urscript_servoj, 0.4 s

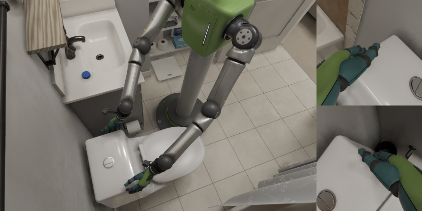R joints 59 -9 -77 31 36 -53 158, 710 80 317, 52 59 -62, 10 -76 -64, 24, tips 69 88 87, 30 122 114, 5 131 120, -20 125 115, -43 105 99. L joints 38 17 -10 39 47 -34 42, 744 304 300, 38 -69 -62, -71 -65 28, 23, tips 69 -87 86, 30 -117 116, 4 -133 119, -21 -126 113, -43 -103 100. Camera 759 495 1364, -31 -36 -88, -79 61 3
servoj([1.0250, -0.1656, -1.3512, 0.5473, 0.6282, -0.9239, 2.7611]) # right
rq_move(192) # right
set_thumb([0.069, 0.088, 0.087]) # right
set_index([0.030, 0.122, 0.114]) # right
set_middle([0.005, 0.131, 0.120]) # right
set_ring([-0.020, 0.125, 0.115]) # right
set_little([-0.043, 0.105, 0.099]) # right
servoj([0.6712, 0.3039, -0.1729, 0.6822, 0.8237, -0.5906, 0.7404]) # left
rq_move(195) # left
set_thumb([0.069, -0.087, 0.086]) # left
set_index([0.030, -0.117, 0.116]) # left
set_middle([0.004, -0.133, 0.119]) # left
set_ring([-0.021, -0.126, 0.113]) # left
set_little([-0.043, -0.103, 0.100]) # left

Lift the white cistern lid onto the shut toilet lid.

servoj([1.0237, -0.1825, -1.3450, 0.5426, 0.6402, -0.8679, 2.7699]) # right
rq_move(241) # right
set_thumb([0.068, 0.088, 0.086]) # right
set_index([0.030, 0.107, 0.121]) # right
set_middle([0.006, 0.113, 0.128]) # right
set_ring([-0.018, 0.104, 0.123]) # right
set_little([-0.042, 0.089, 0.106]) # right
servoj([0.6784, 0.2872, -0.1674, 0.6577, 0.8860, -0.6169, 0.6964]) # left
rq_move(237) # left
set_index([0.030, -0.115, 0.118]) # left
set_middle([0.006, -0.110, 0.129]) # left
set_ring([-0.017, -0.101, 0.124]) # left
set_little([-0.043, -0.094, 0.105]) # left
